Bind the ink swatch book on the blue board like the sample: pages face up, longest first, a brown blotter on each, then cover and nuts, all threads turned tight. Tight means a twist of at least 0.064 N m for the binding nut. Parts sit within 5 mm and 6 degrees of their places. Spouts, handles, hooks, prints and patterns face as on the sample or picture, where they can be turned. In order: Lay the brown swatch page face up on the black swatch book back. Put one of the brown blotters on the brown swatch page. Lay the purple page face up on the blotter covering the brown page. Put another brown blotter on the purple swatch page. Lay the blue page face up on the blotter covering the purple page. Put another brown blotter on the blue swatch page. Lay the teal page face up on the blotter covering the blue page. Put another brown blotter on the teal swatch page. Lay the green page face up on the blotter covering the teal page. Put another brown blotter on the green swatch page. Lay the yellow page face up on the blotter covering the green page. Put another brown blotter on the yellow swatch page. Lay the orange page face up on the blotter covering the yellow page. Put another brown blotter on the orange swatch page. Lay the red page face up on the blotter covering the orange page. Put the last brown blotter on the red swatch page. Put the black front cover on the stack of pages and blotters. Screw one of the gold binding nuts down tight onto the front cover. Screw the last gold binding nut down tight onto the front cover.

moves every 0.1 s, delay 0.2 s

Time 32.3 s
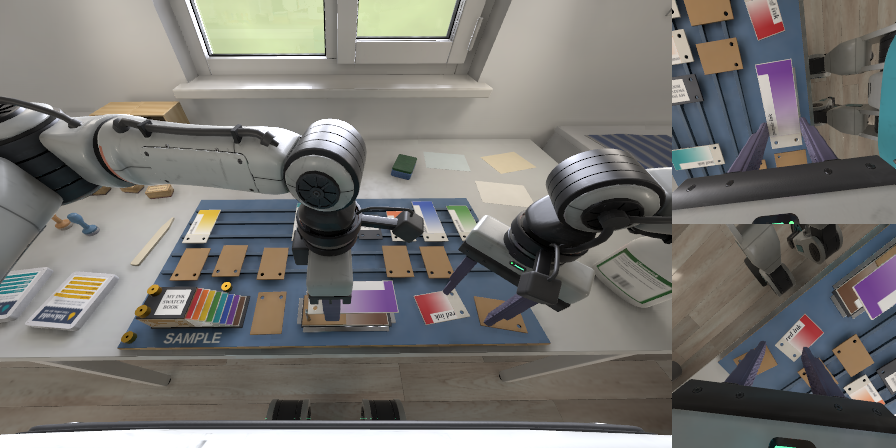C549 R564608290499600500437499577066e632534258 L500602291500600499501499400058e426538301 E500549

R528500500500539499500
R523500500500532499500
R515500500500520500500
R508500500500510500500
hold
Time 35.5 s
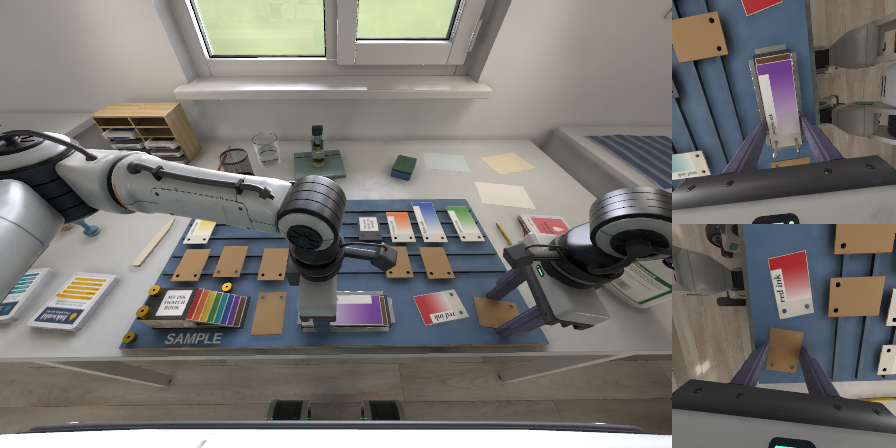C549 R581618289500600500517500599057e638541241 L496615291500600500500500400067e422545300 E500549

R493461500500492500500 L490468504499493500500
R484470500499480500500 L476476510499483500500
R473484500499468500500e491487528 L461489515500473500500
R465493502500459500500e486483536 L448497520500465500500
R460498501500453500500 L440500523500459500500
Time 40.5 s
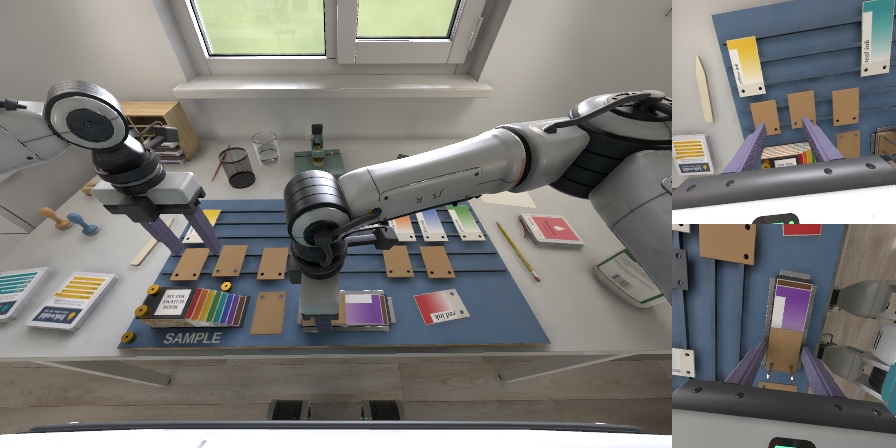C549 R497613290500600500501500400066e570536302 L431601316500600500600500501067e375539265 E500549

R521491516500486500500
R533497525500478500500
R544500534499471500500
R550501539500466499500
R553501541500464499500
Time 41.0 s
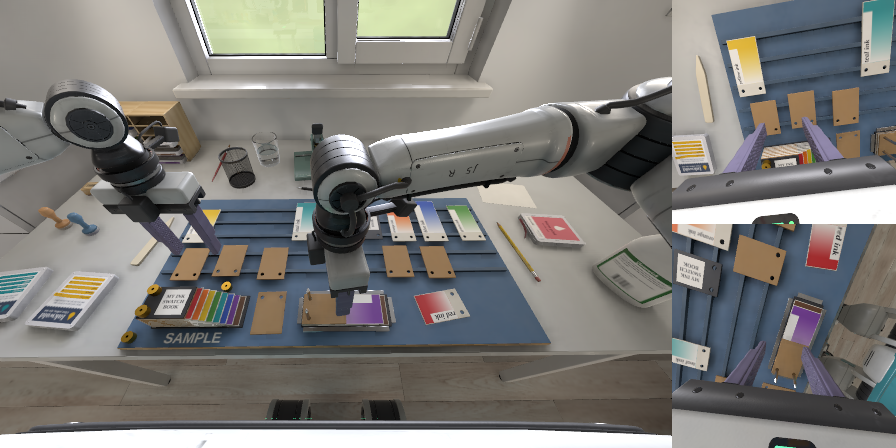C549 R505607297499600500521500402066e580533300 L431601316500600500600500501067e375539265 E500549

R553500542500463500500
R552500542500463500500
R553500541501464499500
R553500541501464499500e522500485
R551500541501464500500e515499489
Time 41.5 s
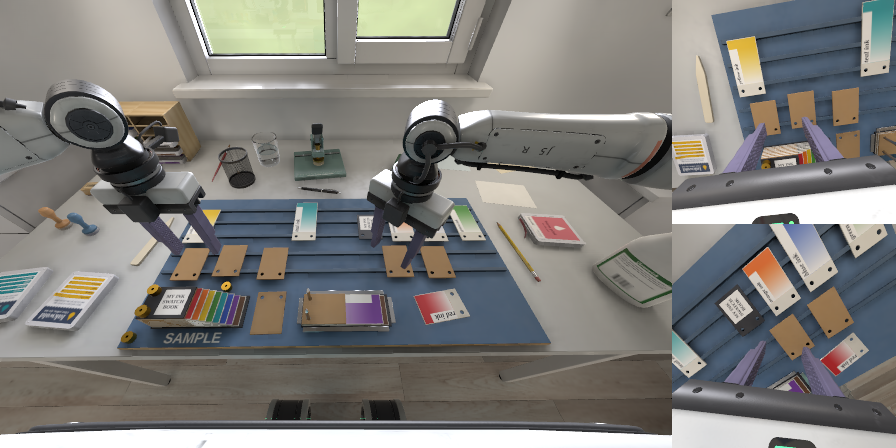C549 R534608320499600499577500436066e603536291 L431601316500600500600500501067e375539265 E500549

R546500537501467500500
R538500530501473499500
R525500520501482499500
R512500510501490499500
R504500504
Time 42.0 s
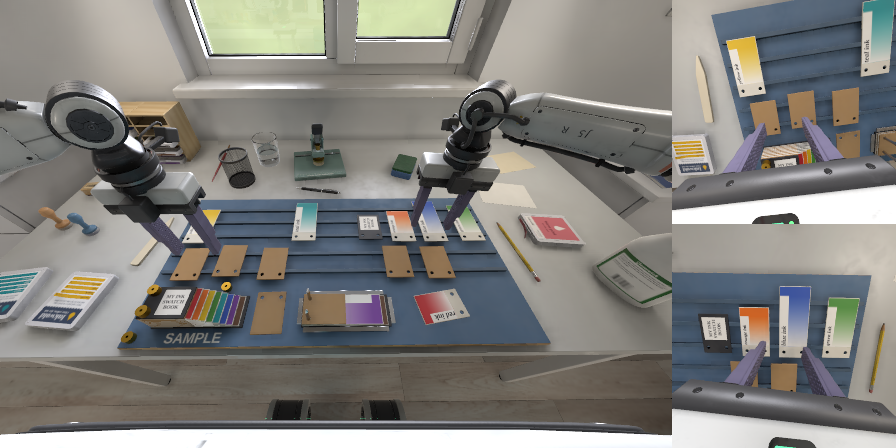C549 R560608340499600500600501492066e611537285 L431601316500600500600500501067e375539265 E500549

hold
hold
R499499500500500500500
hold
hold
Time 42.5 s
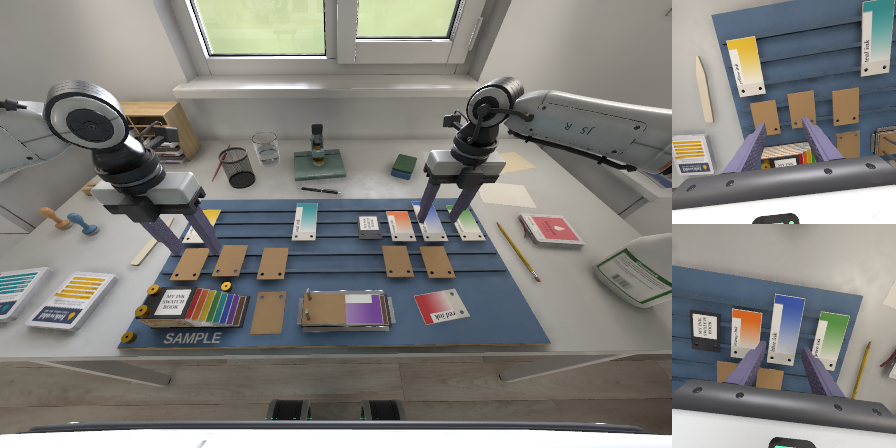C549 R563608343500600500600500501066e611537285 L431601316500600500600500501067e375539265 E500549

hold
R499502499
R499505499
R499511499
R499515499
R499516499
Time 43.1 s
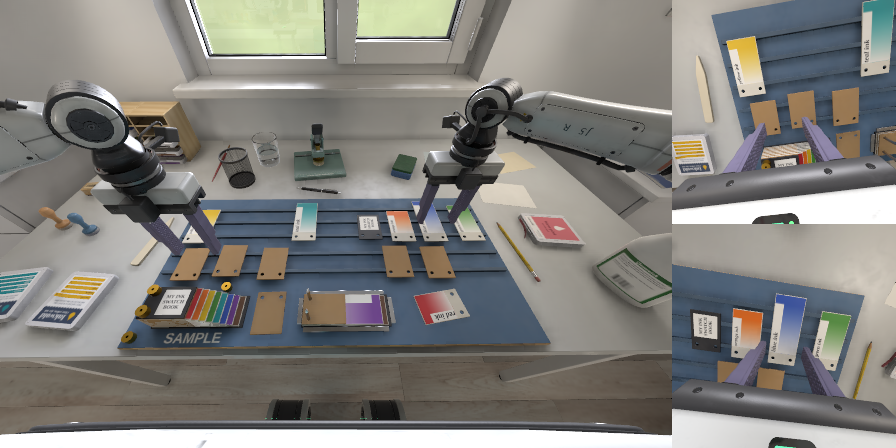C549 R563609343500600500600500501066e611538285 L431601316500600500600500501067e375539266 E500549

R500513500500500500488
R500508500
R500504500
hold
hold
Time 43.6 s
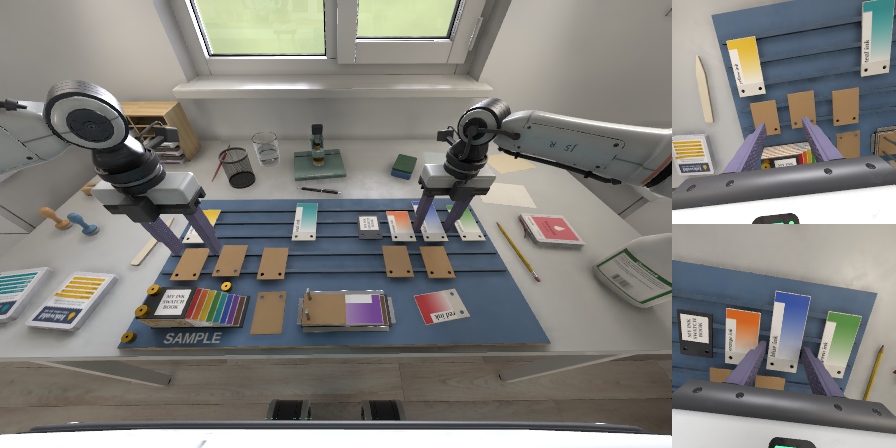C549 R563616342500600500600500501060e611541285 L431601316500600500600500501067e375539266 E500549

hold
R500501500500500500496
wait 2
R500494500
R500485499
R497472498500502500500
R493465494500505500500
R482473485500513500500
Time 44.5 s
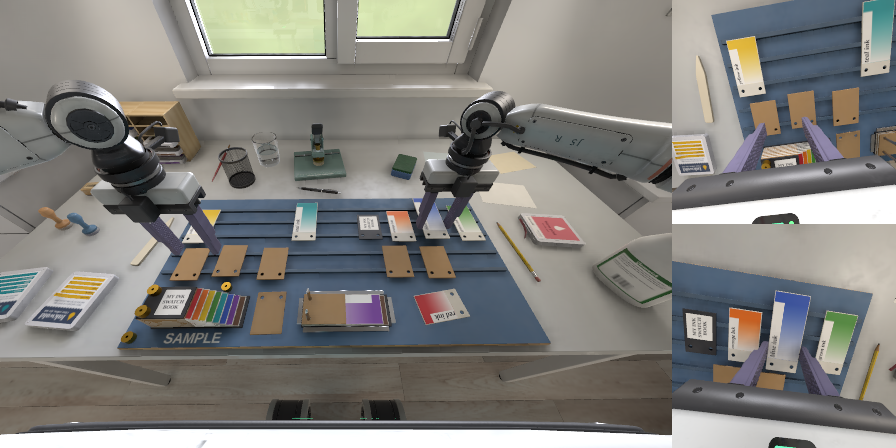C549 R563611342500600500600500501057e611539285 L431601316500600500600500501067e375539265 E500549

R470486475500522500500
R460495467499529500500e491491506
R453498462499534500500
R450500458499536500500
R450500458500537501500
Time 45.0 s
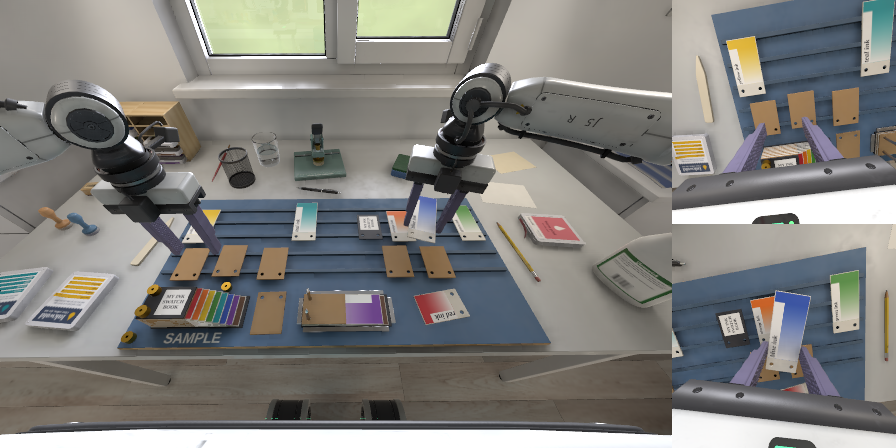C549 R548601330500600500593500464057e610533286 L431601316500600500600500501067e375539266 E500549

R450500458500537501500
R450500458500537501500
R449500459499537501500
R450500460499536501500e457491516
R456500464500532501500e458490512
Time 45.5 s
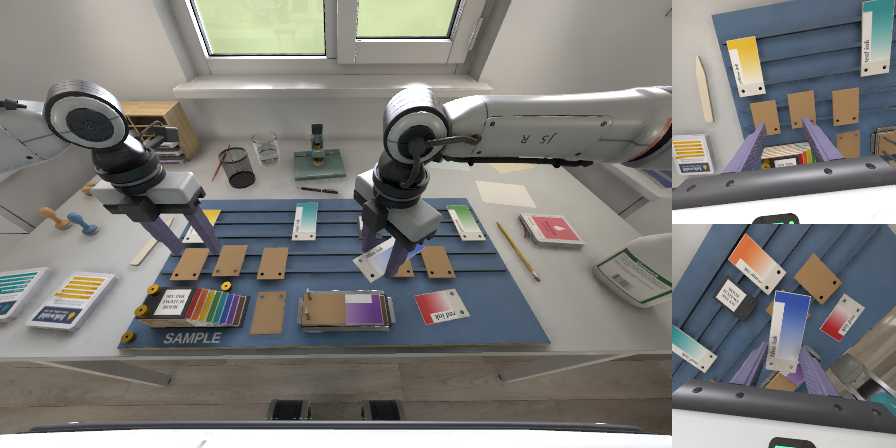C549 R520601307501600501549500413057e596530294 L431601316500600500600500501067e375539266 E500549

R465500470500527501500e464493508
R477501480500518501500e476495504
R488500491500509501500
R496500497
hold
